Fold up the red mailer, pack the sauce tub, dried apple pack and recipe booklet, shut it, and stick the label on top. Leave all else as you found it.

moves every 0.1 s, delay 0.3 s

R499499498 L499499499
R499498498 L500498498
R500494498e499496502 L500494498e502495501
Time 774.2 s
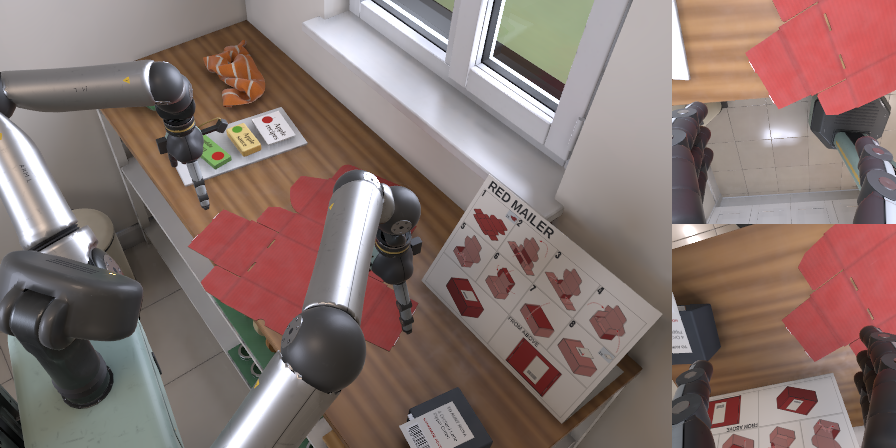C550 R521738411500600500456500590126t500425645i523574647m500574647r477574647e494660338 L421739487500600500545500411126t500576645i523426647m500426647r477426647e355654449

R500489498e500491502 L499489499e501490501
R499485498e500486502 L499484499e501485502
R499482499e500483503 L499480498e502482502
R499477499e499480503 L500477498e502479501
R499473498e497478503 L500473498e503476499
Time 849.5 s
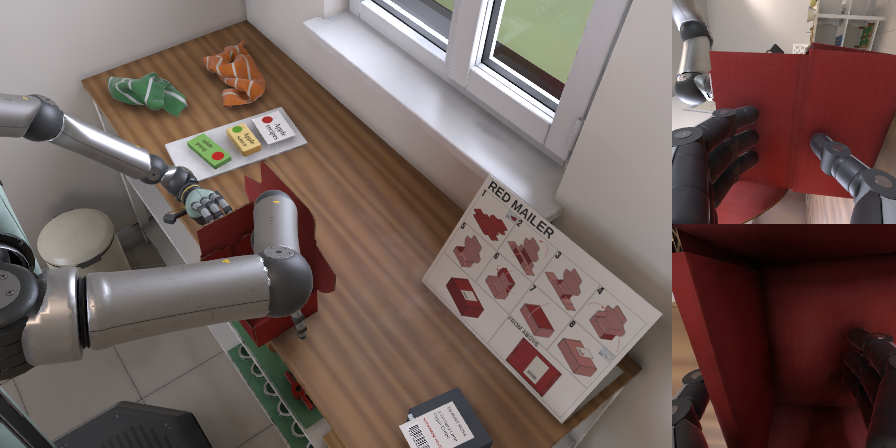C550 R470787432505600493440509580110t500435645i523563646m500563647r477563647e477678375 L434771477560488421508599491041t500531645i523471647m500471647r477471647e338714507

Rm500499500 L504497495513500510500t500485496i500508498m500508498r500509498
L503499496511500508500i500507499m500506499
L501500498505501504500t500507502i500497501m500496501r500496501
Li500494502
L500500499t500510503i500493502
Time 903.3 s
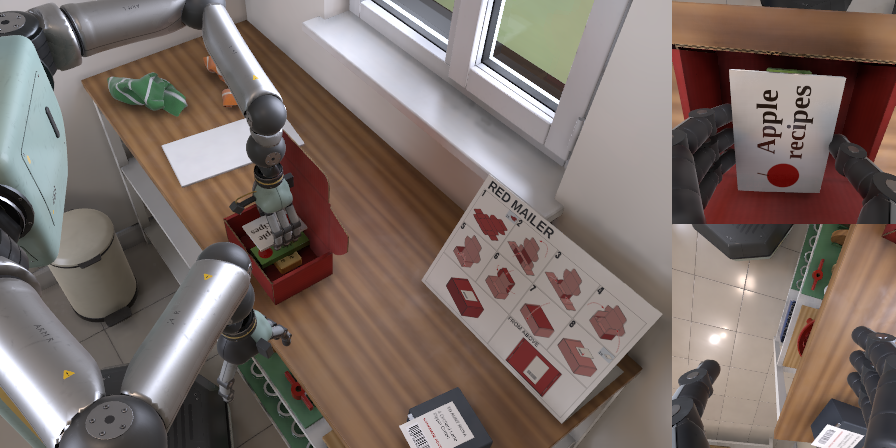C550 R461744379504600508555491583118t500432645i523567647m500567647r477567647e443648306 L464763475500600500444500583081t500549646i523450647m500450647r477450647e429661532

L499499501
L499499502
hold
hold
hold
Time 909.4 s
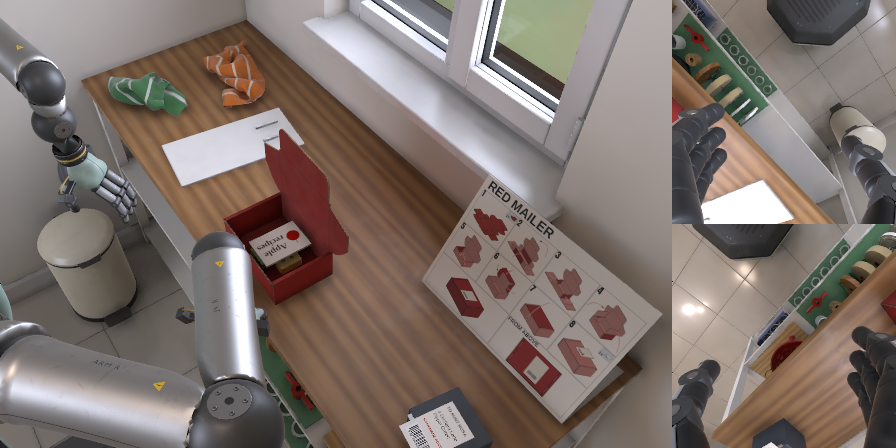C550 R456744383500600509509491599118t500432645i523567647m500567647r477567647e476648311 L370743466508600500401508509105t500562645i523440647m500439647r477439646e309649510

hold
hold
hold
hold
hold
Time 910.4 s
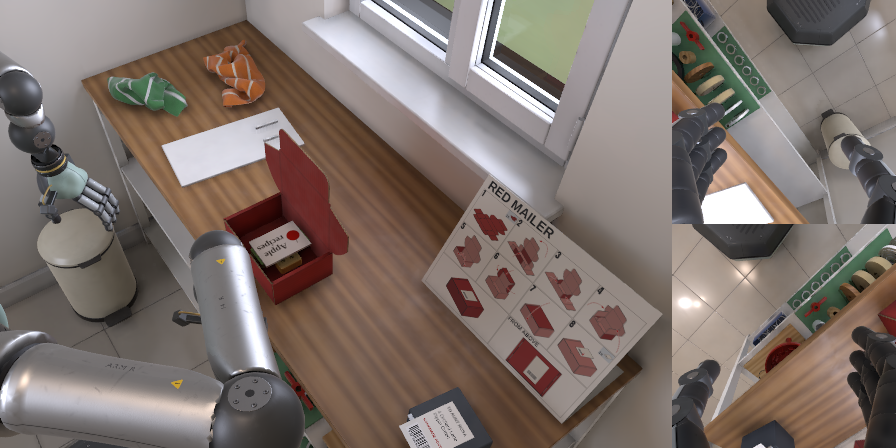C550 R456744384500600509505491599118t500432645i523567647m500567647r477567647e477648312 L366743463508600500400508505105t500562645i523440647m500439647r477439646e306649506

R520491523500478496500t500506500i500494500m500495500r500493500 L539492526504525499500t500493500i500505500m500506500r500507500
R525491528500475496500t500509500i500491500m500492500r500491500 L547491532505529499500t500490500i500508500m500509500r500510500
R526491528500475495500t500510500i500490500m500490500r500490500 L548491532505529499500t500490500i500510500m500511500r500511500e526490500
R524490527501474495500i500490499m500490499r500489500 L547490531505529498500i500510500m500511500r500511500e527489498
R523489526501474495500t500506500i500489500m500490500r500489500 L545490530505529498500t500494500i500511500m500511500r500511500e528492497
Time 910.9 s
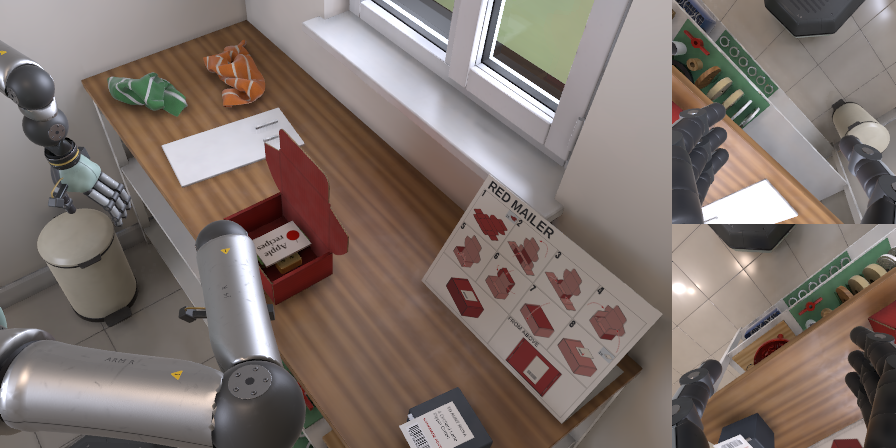C550 R462741390502600509484492598110t500436645i523563647m500564647r477562647e478646318 L377741471509600501405509529097t500558645i523443647m500443647r477444646e313648506

R523489527500474495500t500505500i500489500m500490500r500489500 L545490530505529498500t500495500i500511500m500511500r500511500e529492496
R523490527500475495500t500506499i500489500m500489500r500489500 L545491530505529498500t500494500i500511500m500511500r500512500e529493495
R523491527500475495500t500508500i500488500m500489500r500488500 L545491532505529499500t500492500i500511500m500512500r500512500e532493493
R523491526501475495500t500509500i500488500m500489500r500488500 L545491531505529499500t500491500i500511500m500512500r500512500e534492491
R521491525501475496500t500509500i500488500m500489500r500488500 L543491529505529498500t500491500i500512500m500511500r500506500
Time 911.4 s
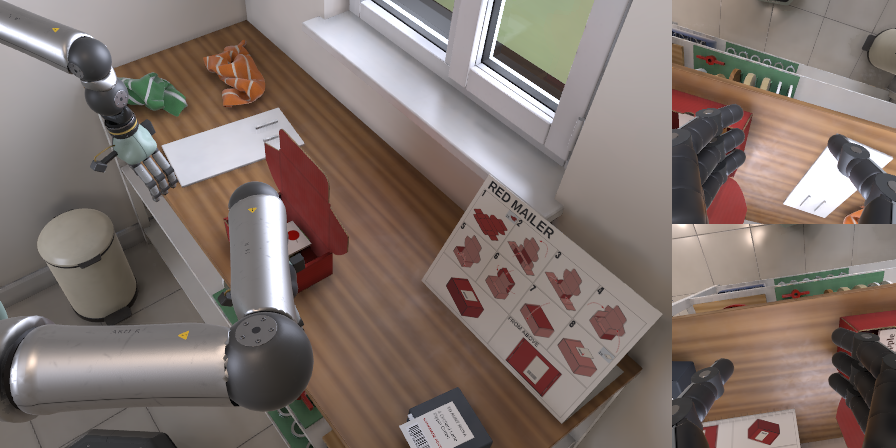C550 R476737406505599511438495579085t500446646i523546647m500548647r477546647e479642330 L403736489513599504434506575071t500548645i523459647m500460647r477460646e328642504

R519492524500475495500t500510500i500489500m500489500r500488500e497491523 L539492526505529498500t500490500i500506500m500505500r500505500
R517493526500474495500t500509500i500495500m500488500r500495500 L534493522505529498500t500489500i500505500m500504500r500504500
R516494527500474495500t500510500i500495500m500494500r500495500 L529495518505529498500t500488500
R514495528501474495500t500511500i500495500m500495500r500497500 L528497515505529498500t500498499i500504499m500503499
R512495529501475495500t500512500i500496500 L529497514505529498500t500499500i500501500m500501500
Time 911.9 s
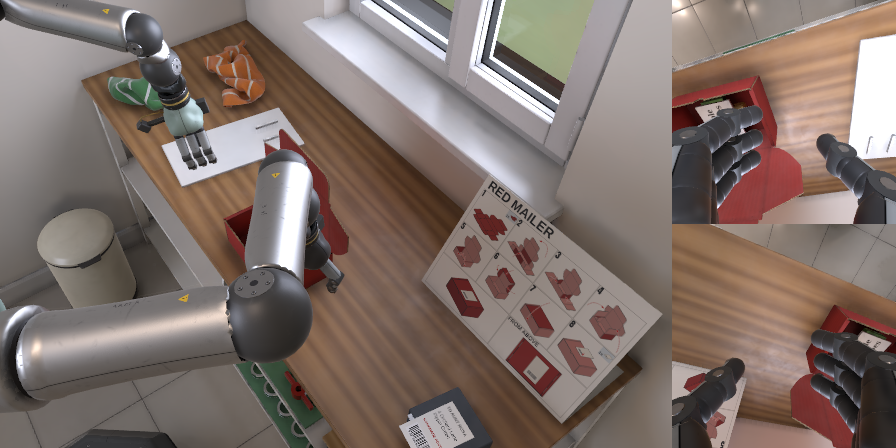C550 R488732421508599514409501541057t500458645i523529647m500532647r477528647e478638341 L428732505517598504484499599044t500536645i523473647m500474647r477473647e345639499

R511497530500475495500t500504499m500496499r500497499 L530498512505529498500t500497500
R510498530500475495500t500512496i500493498m500492498r500493498 L528499511505529498500t500498500i500500499
R508498530501474495500t500503500i500499500m500499500r500499500 L525499509505529498500t500495499i500502499m500502499r500503499
R507498529501474495500t500505499i500498500m500499500r500499500e489498531 L522498508505529498500t500498500i500499500m500499500r500501500
R507498528500475495500t500500501i500503501m500503501r500503501 L521498507505529498500t500498500i500501500m500501500
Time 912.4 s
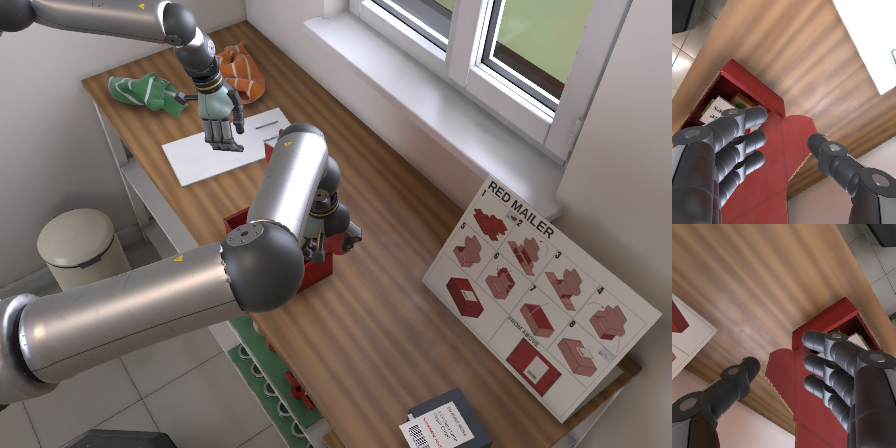C550 R496731437508598518401509493036t500470645i523524647m500524646r477524646e474636356 L444731514521598501538490592035t500529645i523476647m500476647r477476646e361639491

R506497526500477495500 L520499507504527498500i500499500m500499500r500499500e534522473
R503499515501486497500t500499501 L511499504503516499500i500499500r500499500
R501499505501495499500 L503500499
Rm500501500
hold
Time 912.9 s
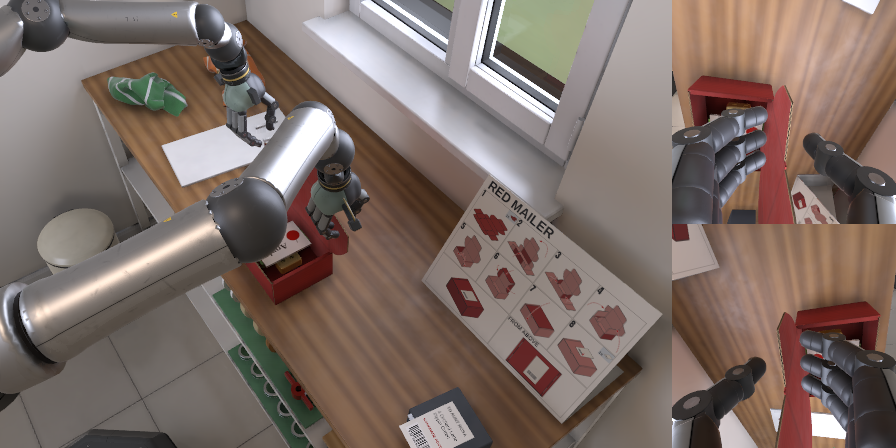C550 R500730453506597522415517450031t500474644i523524647m500523647r477523646e469636369 L457730518523597497578483560032t500526645i523477646m500476646r477476646e374644481

hold
hold
R499500499
R498500499 L497500499
hold
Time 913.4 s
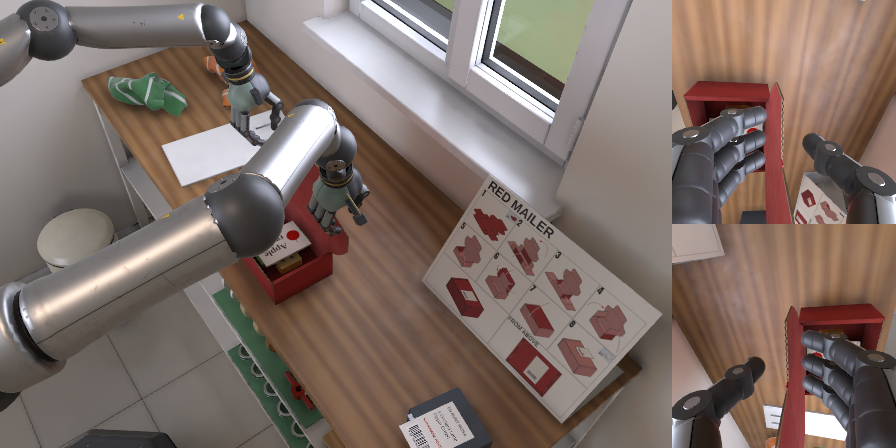C550 R500730453506597523416517449033t500474645i523524647m500524647r477524646e469636369 L457730518524597498579482558032t500526645i523476646m500476646r477476646e374644481

R498499499
hold
hold
R501508502499499501500t500504500i500496500m500496500r500497500 L500509499498500502500t500497500i500503500m500503500r500503500
R502517504497498503500t500505500i500495500m500495500r500495500 L502517499497500503500t500496500i500504500m500505500r500504500
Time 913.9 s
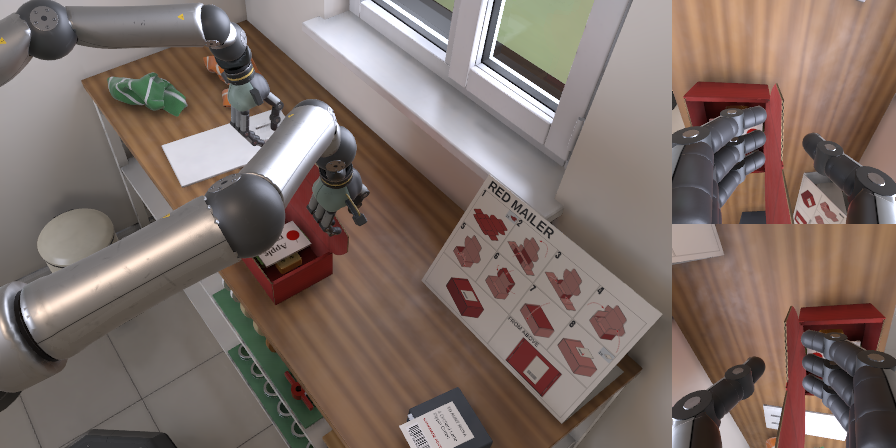C550 R500730453506597523416517449033t500474645i523524647m500524647r477524646e469636369 L457730518524597498579482558032t500526645i523476646m500476646r477476646e374644481

R500520504t500505500i500495500m500495500 L503518497t500496500i500504500r500504500
R499517502t500505500i500495500m500495500r500495500 L500515497500500501500t500496500i500504500m500505500r500504500
R496516500t500505500i500495500m500495500r500495500 L497515496t500496500i500504500m500505500r500504500
R495515500t500505500i500495500m500495500r500495500 L497515495t500496500i500504500r500504500
R496515500t500505500i500495500m500494500r500495500 L497515495t500496500i500504500m500505500r500504500
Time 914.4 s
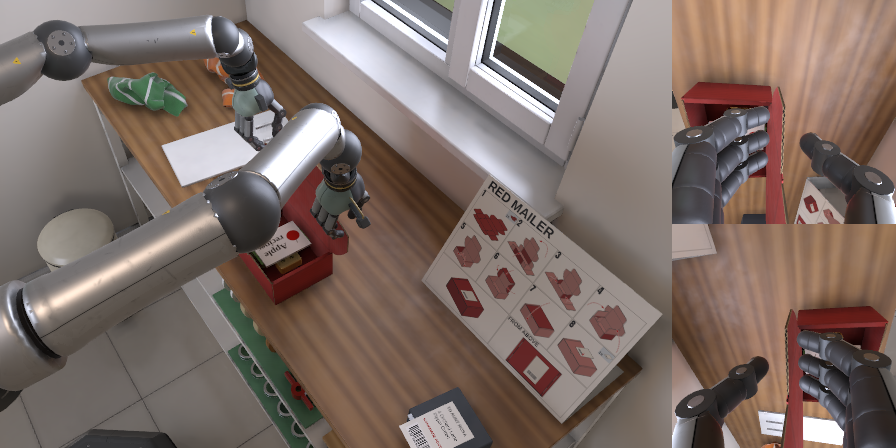C550 R501737455503598520416513447024t500478645i523519647m500520647r477520646e468641375 L459737518521598495580486559025t500523645i523479646m500480646r477480646e381653475

R497515501t500505500i500495500m500494500r500495500 L498515496t500496500i500504500m500505500r500504500
R498511501t500505500i500495500m500494500r500495500 L498511497t500496500i500504500m500505500r500504500
R499504500t500505500i500494500m500494500r500495500e499510504 L498505497t500496500i500504500m500505500r500504500
Rt500505500i500494500m500494500r500495500e499508503 Lt500496500i500504500m500505500r500504500
R498500498t500505500i500494500m500495500r500495500 Lt500496500i500504500m500505500r500504500
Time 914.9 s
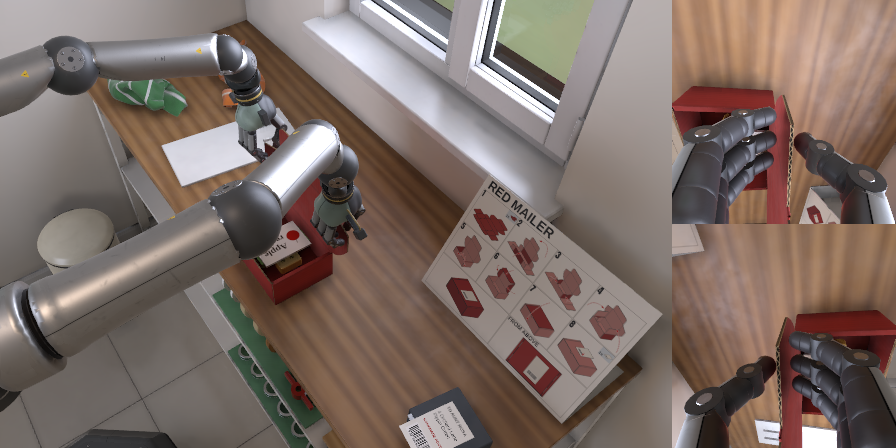C550 R500746456503598520416514447009t500485645i523512647m500512647r477512647e467647376 L459746517520598495580487559012t500517645i523485646m500487646r477485646e382659473

R498499499t500501500i500499500m500498500r500499500 Lt500496500i500505500m500505500r500504500
Rt500507497i500497498m500496498r500497499 Lt500496500i500505500m500504500r500504500
Rt500515492i500493496m500492496r500494497 Lt500501500i500505500m500501500r500505500
Rt500519489i500491495m500490494r500491495 L496500498t500499500i500500499m500502499r500499500
Rt500518490m500490495r500492496 Lt500493497i500502499m500505498r500502499
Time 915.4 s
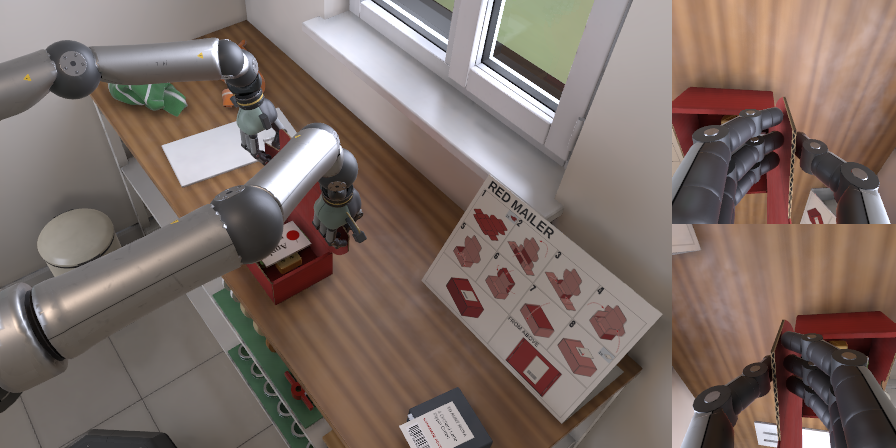C550 R500747456503598520416514447001t500488646i523507647m500507648r477508647e468648376 L459746517520598495580486559001t500512645i523491647m500493647r477491646e382659473

Rt500518491i500491496m500489495r500491496 Lt500485493i500505497m500508496r500505497
Lt500481490i500508496m500510495r500509496
Lt500483491i500508496m500511495
R499497498 L497498498
L496497497
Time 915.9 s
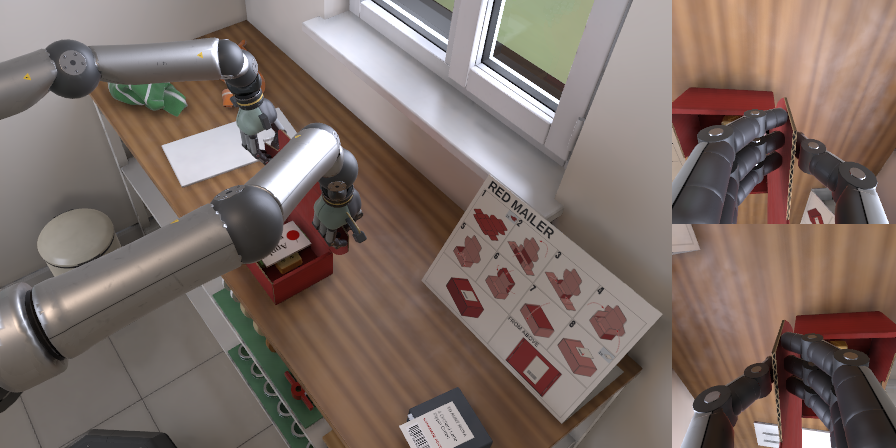C550 R500747456503598520416514447000t500490644i523506646m500506646r477507646e468648376 L459747517520598495580487559000t500510644i523494646m500494647r477493646e382659473

hold
hold
hold
R495498497499509502500 L494499496499491501500
R490498496498519504500 L491499493497481503500
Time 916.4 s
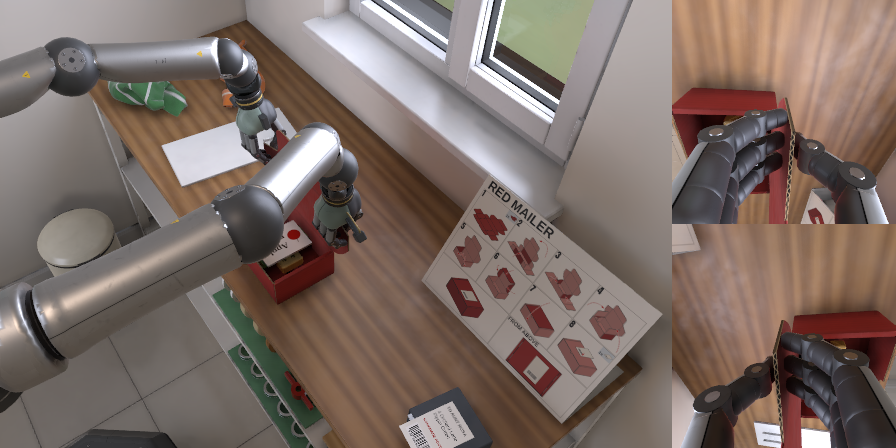C550 R500747456503598520416514447000t500491644i523506646m500506646r477507646e468648376 L459746517520598495580487559000t500510644i523494645m500494646r477494646e381658474

R488499495499523504500 L490498491496477503500
R488499496499523505500 L490498491496477503500
R488499497500523506500 L490499490496477503500
R488500497500522506500 L491500489495477502500
R488500498501522506500 L492499488494478501500
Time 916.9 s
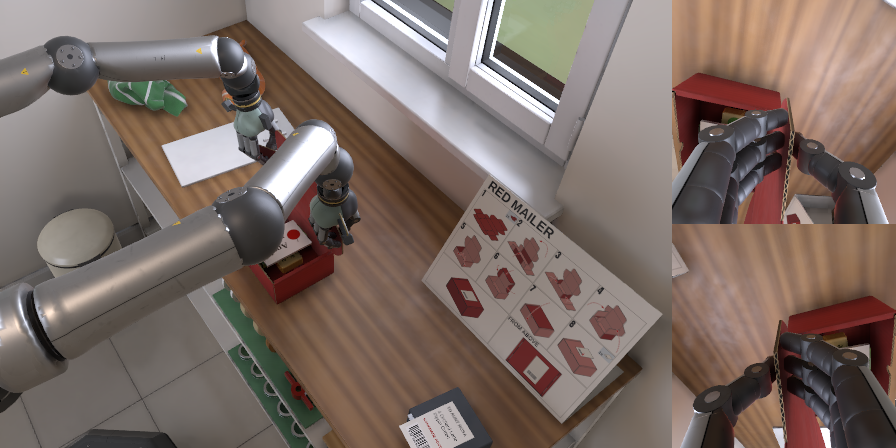C550 R497747455503598518405508471000t500491644i523505646m500506646r477507646e468649375 L457746515518598496562492578000t500510644i523495645m500494646r477493646e380657475

R488499499502522506500 L493499488494478501500
R488500499503522506500 L494499487493477500500
R488500500503522506500 L494499487493478499500
R488500501504522506500 L495500488493478498500
R487501502505522506500i500493497r500490495 L496500488493478497500
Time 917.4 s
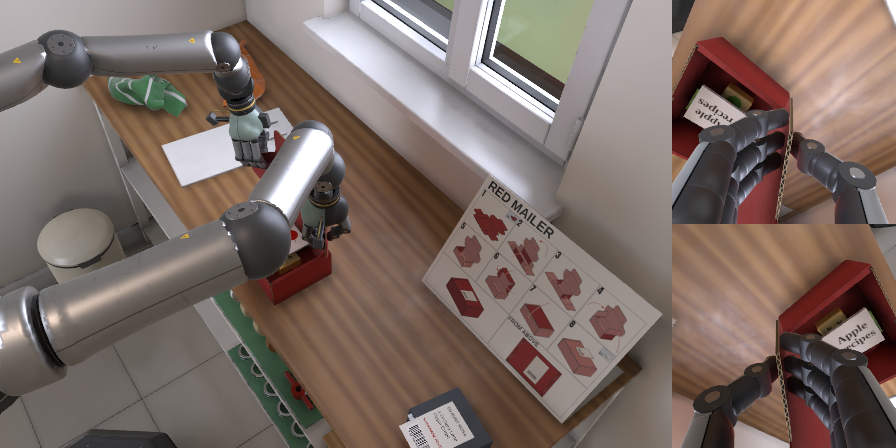C550 R491747454499598519401497514000t500491644i523505646m500506646r477507646e471653371 L454747510517598493523503597000t500510644i523496645m500495646r477493646e375658481

R488501502506522505500 L497500488493479496500
R489500503507521505500 L498499489492479496500
R490500503508521505500 L499499489492479495500
R491501503508521505500 L500499489493479494500
R491501505507521503500e502510492 L501499490494478495500
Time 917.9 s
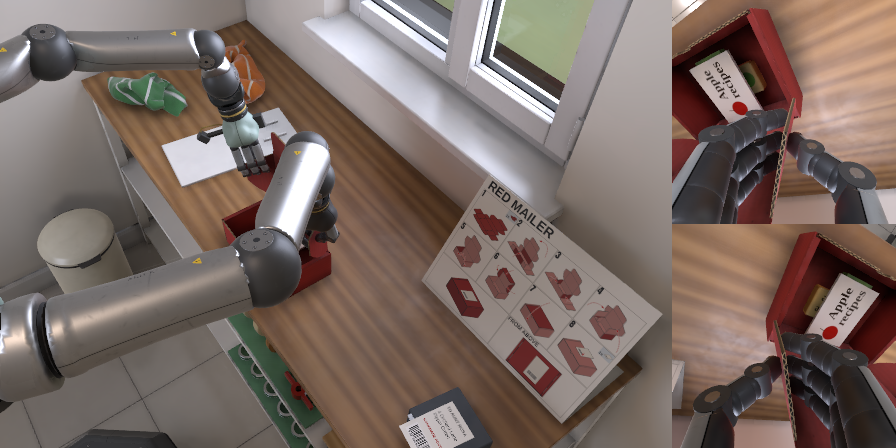C550 R486747455499596528416484552000t500491644i523505646m500506647r477507646e475659362 L452747505526596489482516597000t500510644i523495645m500495646r477493646e363662491

R491501505507522501500e501509495 L501499490496478495500t500485493i500507497r500509495
R490502503507519500500e501510493 L500501490498481493500
R489504501509515497500 L497503491499485491500
R488507497512507493500 L492505491502493487500
R486510492514500489500 L488508491505499483500
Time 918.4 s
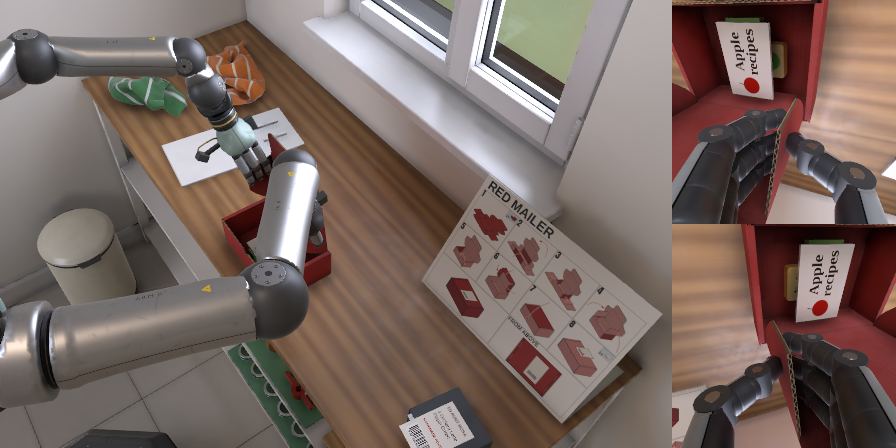C550 R482748457507592539445471578000t500491644i523506646m500506647r477507646e476664356 L453748499539592493447528580000t500509643i523494645m500494647r477493646e351670497

R486512489514496487500t500516492i500490496m500488495 L486509491507503481500
R487513489514494486500 L486510491507505481500
R488516490513494486500 L487512492508506482500
R489517490513494486500e497519478 L489514493508506483500
R490518491513494486500e496519483 L490514494508506483500i500510496m500512495r500509496
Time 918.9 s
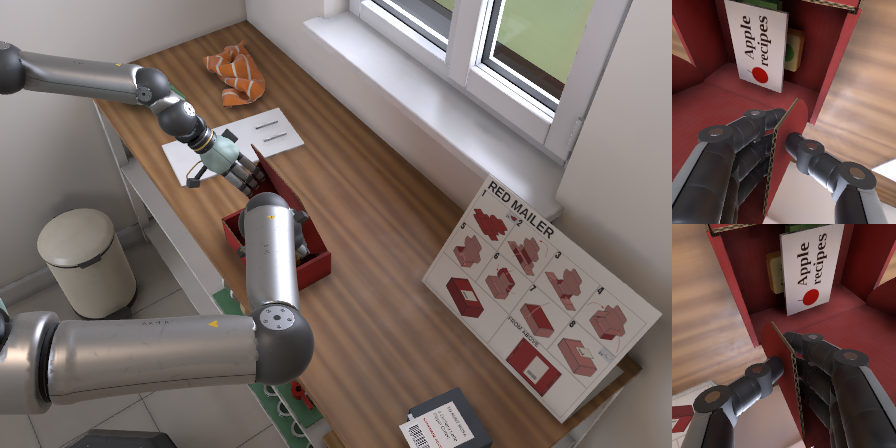C550 R476752455524578558444462574000t500492644i523507647m500506647r477507646e478673340 L449752495563578502451537578000t500509643i523494646m500494647r477494646e328681501

R491518491512494485500 L490514494509505482500
R491519491511494483500 L491516495510504482500
R492521492511495482500 L492517496511503483500
R493521493510497482500 L494517496512502484500
R494520494509498483500 L495516497512502485500t500489496i500508497m500509496r500507497
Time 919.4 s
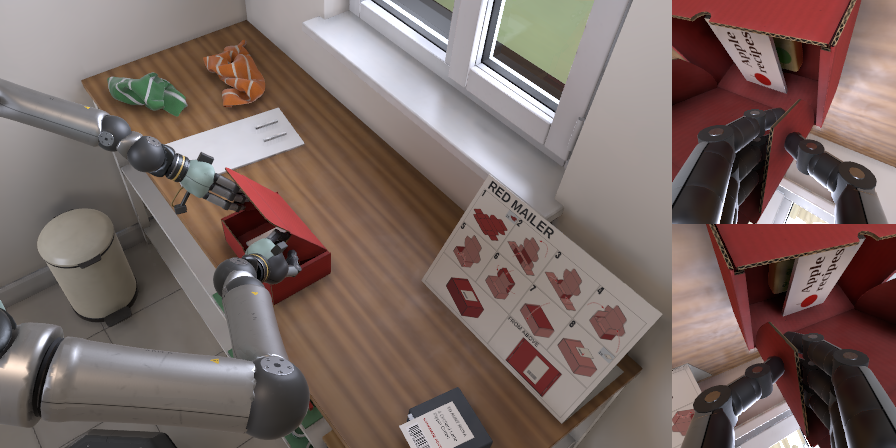C550 R471760451535555576428463559000t500492643i523507647m500507647r477507646e475684332 L443760492584554505471536589000t500509643i523493646m500494647r477494646e312693498

R495513496506498489500t500515493i500489495m500487493r500489495 L496509498t500496499i500502499m500503499r500503499
R497505497 L498501499502501498500t500501500i500499500m500499500r500500499
R499502498500499498500 L500497500501501500500r500499500
L500497500501501501500i500499499m500500499
R498501499499499499500 L500496500500501502500t500501500m500499500r500500499
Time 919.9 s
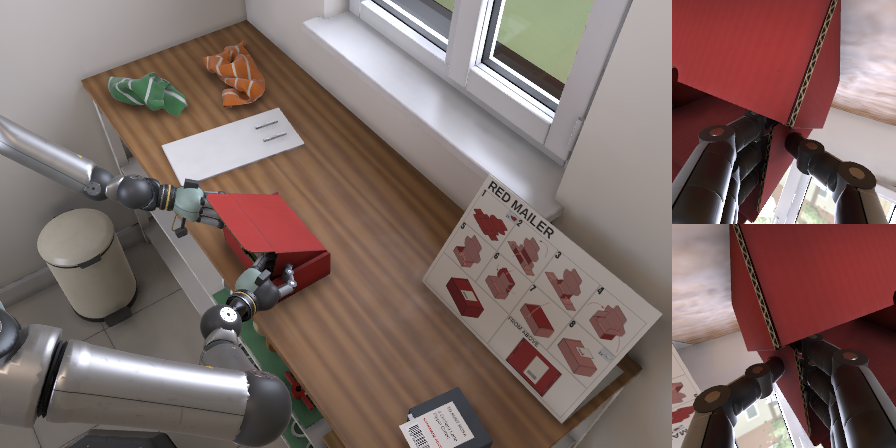C550 R469768449543533584419474552000t500492643i523507647m500507647r477508646e470697336 L440768491594534509481525595000t500510644i523493647m500493648r477492647e310702493

L499495499500501502500t500503500i500497500m500497500r500497500
L490492493501501502500t500508500i500492500m500492499r500492499
R499500499499499500500 L480488488t500513500i500489500m500488499r500489500
L473484494501501501500t500517499i500487500m500486499r500488500
L472483506502502501500t500510501r500491501e477479507
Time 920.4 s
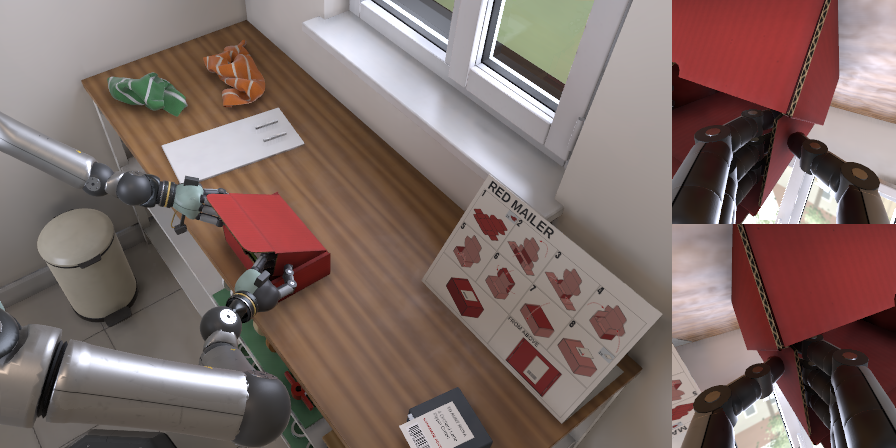C550 R469768449543533584418475552000t500492643i523506647m500507647r477508647e470696337 L440766491593537508482524596006t500514644i523490646m500491648r477490646e308699495

R499499499 L478485519504505504500t500504501m500494500
L486487525505507507500t500499500
Rt500514494 L493492517503505505500t500498500
R500500499500499500500
L500499499501501500500
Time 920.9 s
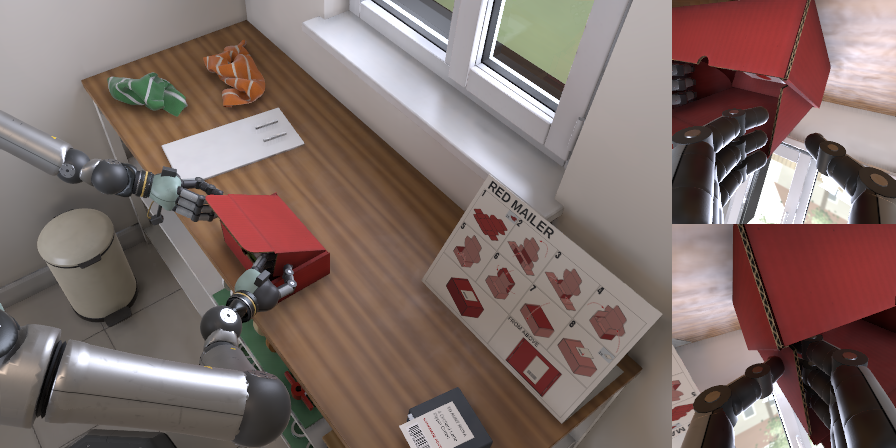C550 R469768449542534584418475551000t500492643i523506647m500507647r477508647e470696336 L427759494591541505486518597034t500528645i523477646m500476646r477477647e297688498

hold
R500499499500500500500 L500499499500500500500
hold
hold
R500500500 L508488505505507507500
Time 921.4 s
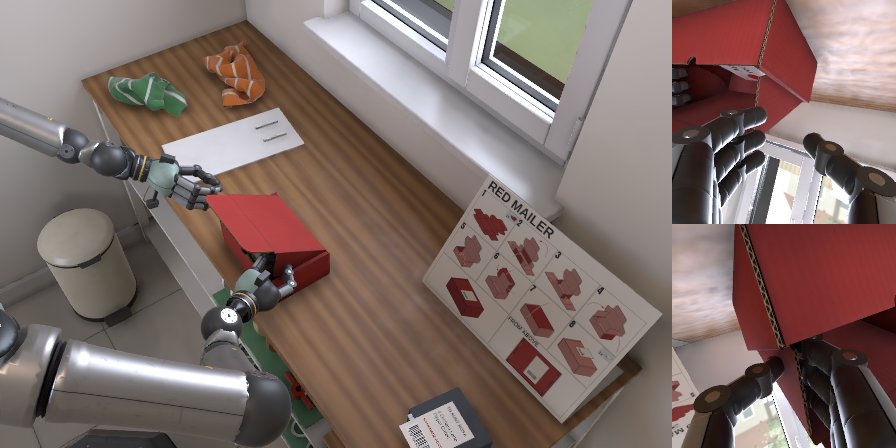C550 R469768448542535584418476551000t500492644i523506647m500507647r477508647e470695336 L426757497590544503489516598033t500526645i523476646m500476646r477476647e296686499

R501500500 L516476510510515514500
R501500500500500501500 L521472508513518517500
L520477501513518519500
R501499499 L521477497514519519500
R501499499500499500500 L521478495514519519500e555468505
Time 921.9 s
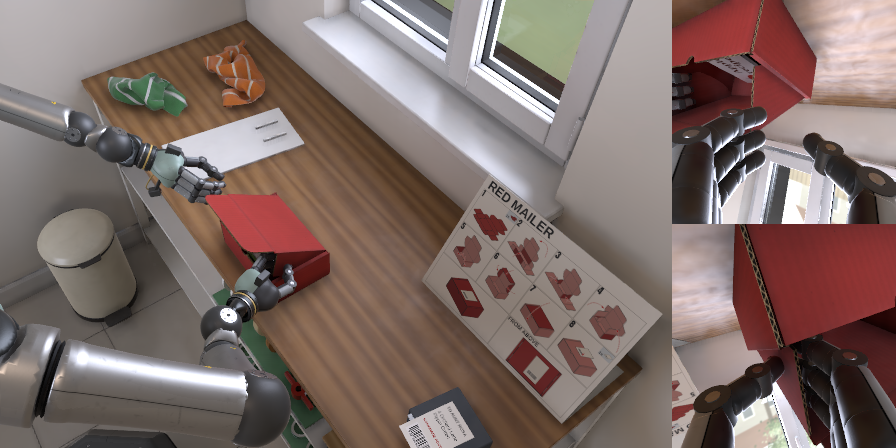C550 R469768449542535584418476551000t500492644i523506647m500507647r477508647e470695336 L431751500583555495502506600033t500526645i523476646m500476646r477476647e303678503

L522482492514519519500e564465500
R500499499499500500500e502496503 L524487489514519519500
R500499499 L524494485514519519500
R500499499 L524500481513518519500
R500500499500499501500 L525506476514518519500
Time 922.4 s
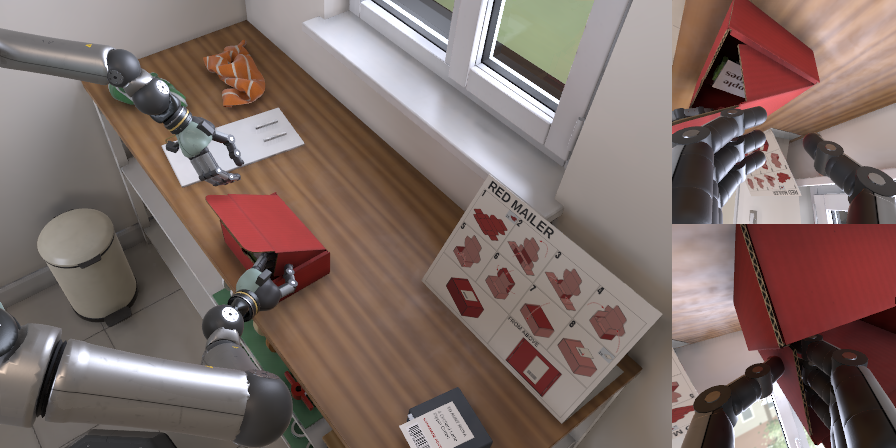C550 R470768449541536584417476551000t500492644i523506647m500507647r477508647e471694336 L442741498556582488539487591033t500526645i523476646m500476646r477476647e333660504

Rt500510496i500492496m500489495r500490496 L527509473514519518500
R500499499t500503499i500497499m500496499r500497499 L526511473513517517500
Rt500499500i500501500m500501500r500500499 L524512474512515516500
R499498500499500500500r500500499 L517509480509512511500
R499498500t500499500i500501500m500500499r500500499 L506505489
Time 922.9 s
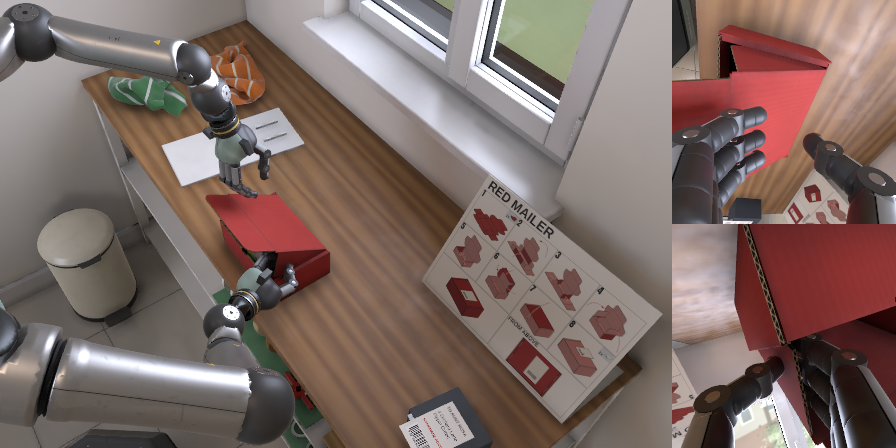C550 R470768449540537584417476551000t500492644i523506647m500507647r477509647e472693336 L456744487521598497572486568033t500526645i523476646m500476646r477476647e373652483

R498498501499499500500t500499500i500501499m500500499 L496503498
R497498501t500496500i500503499m500502499r500501499 L493504500
R494495497499499500500t500491500i500508499m500508499r500506499 L494504498
R489492492t500486500i500511500m500511499r500509500 L496504496501500500500
R485488486499500500500t500485500i500511500m500511500r500509500 L496504496
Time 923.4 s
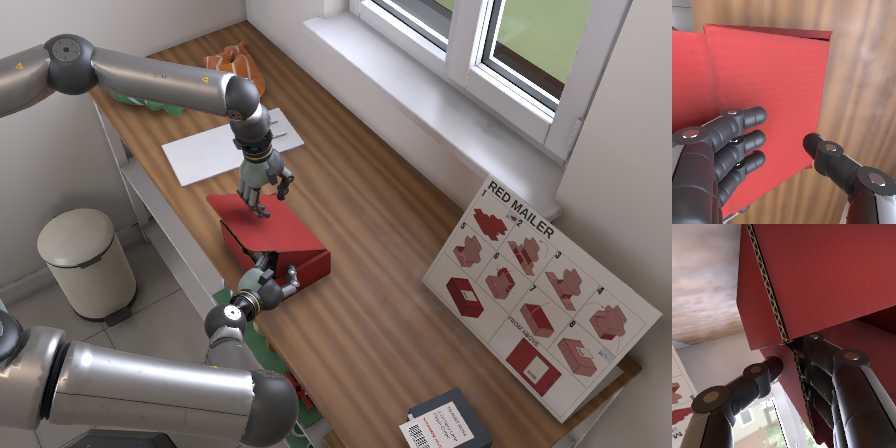C550 R470767448540538583417476550002t500490644i523508647m500509647r477511647e472692336 L462747480508599505582490556033t500526645i523476646m500476646r477476647e384653470

R482485480t500492501e500500482 L495505496r500499500
R493484475499499501500t500498501e501495471 L493507497500500498500
R512485471500498502500m500501500e504483463 L491510496501500497500r500498500
R519489476500497506500e506474466 L489514494503500496500
R514494486499496513500t500501500 L488519493504500495500
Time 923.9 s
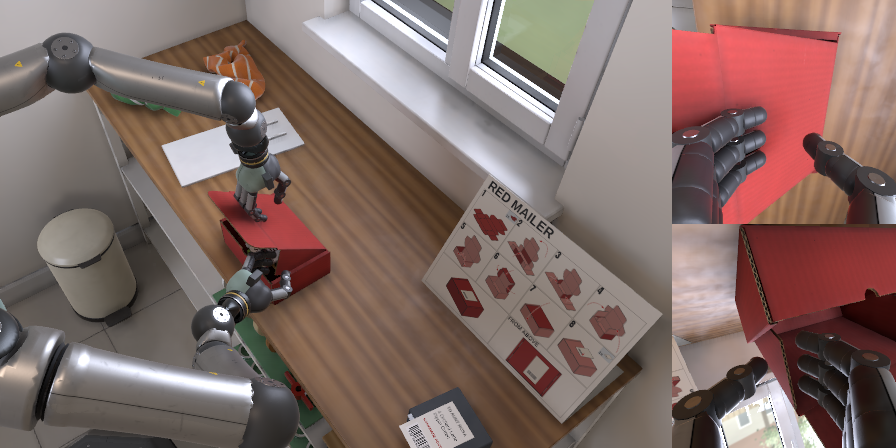C550 R464762441539540583417477550029t500475644i523521646m500521647r477521646e473690326 L460750479509599506582489556032t500526645i523476646m500476646r477477646e383654472

R508498494498495517500 L491516495503500496500r500497501
R505500496498494518500 L495507498501500498500m500498501
R505503497498494519500 L501494502499500501500r500497501
R504506498497493522500 L507482506497500504500
R503507499497492523500t500504500i500497500m500496500r500497500 L512476509496500505500
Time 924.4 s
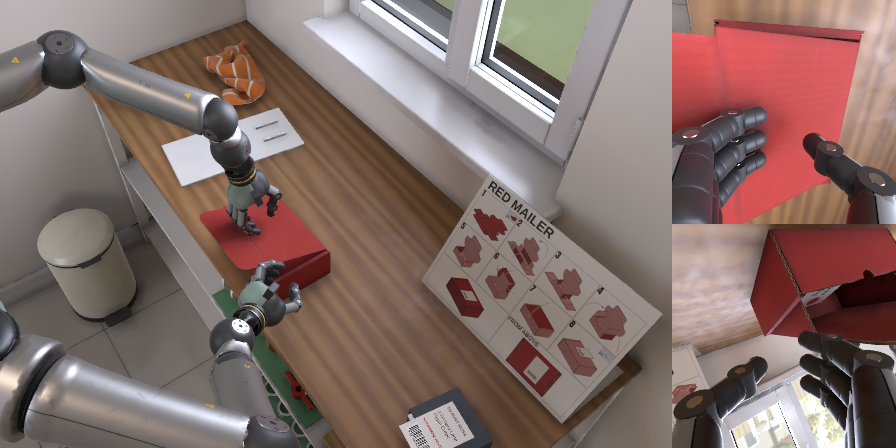C550 R471758432524548585420461545028t500476645i523521646m500522647r477521646e475678312 L456758476515598511581481556032t500526645i523476646m500476646r477477646e378657478

R502508501497493523500t500505500i500496500m500495500r500496500 L514477510497500505500m500500499
R500508502497493524500t500505500m500495500r500496500 L513475509498500501500
R499507503498492524500t500505500i500496500m500495500r500496500e504501520 L511471505498501496500r500501500
R498506503498493521500t500505500i500496500m500496500r500496500e503504521 L505469502499502490500e483490521
R498505503498494518500t500501500i500499500m500499500r500499500 L500467496501502484500e465494540
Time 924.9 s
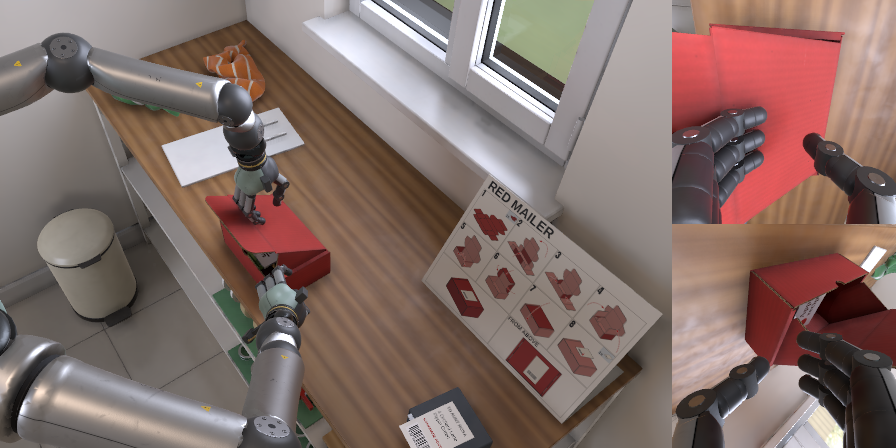C550 R473763432491555583437432538021t500479645i523519646m500518647r477519646e476674313 L462749480509599506582490556033t500526645i523476646m500475647r477474647e385653469

R498505502498494518500t500505498i500498499m500497499r500498499 L497465494502502480500e457499544
R499505502498494519500t500501500i500498500m500499500r500498500 L493464489501504478500e450505543
R499505502498494520500t500504499i500499500m500498500 L487465485501506476500
R499505501498495514500t500509497i500496499m500496499r500496499 L477470481502507475500
Rt500499501i500501501m500500501r500501501 L467475478501507475500
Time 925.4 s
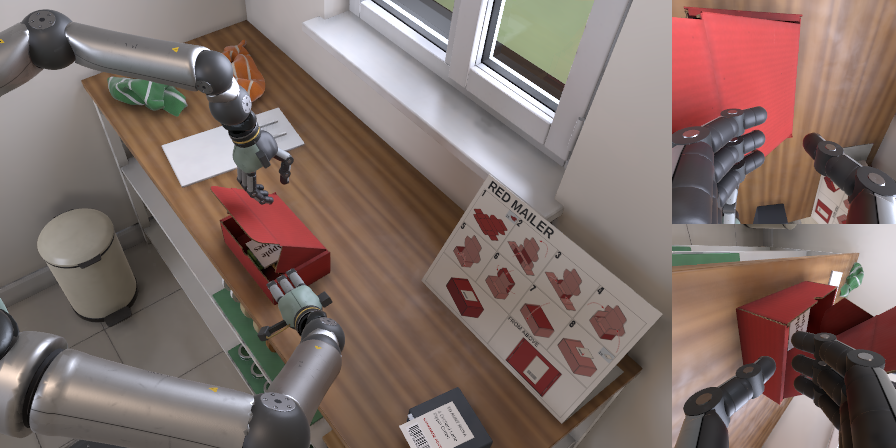C550 R472766433460548578463414535011t500485644i523515646m500514646r477515646e477678323 L465731479534594506579468553033t500526645i523476646m500475646r477475647e365650489

R498499500500500501500i500500501m500502501r500501501 L460483475501508476500
R498499499m500502501r500501501 L458490473502509476500
Rm500501500 L462510475502508480500
Rt500499500 L470531480501506486500
L482531487501504492500
